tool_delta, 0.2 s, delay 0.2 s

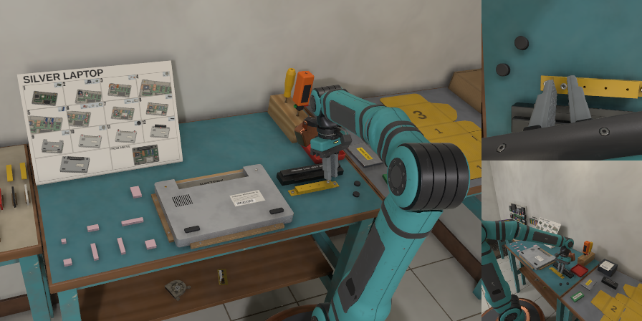R 368 944 1177, 20 94 -27, -80 0 -60, 16. Camera 994, 7 62 79, 99 -11 0

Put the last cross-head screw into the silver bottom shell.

R493498521500500500500
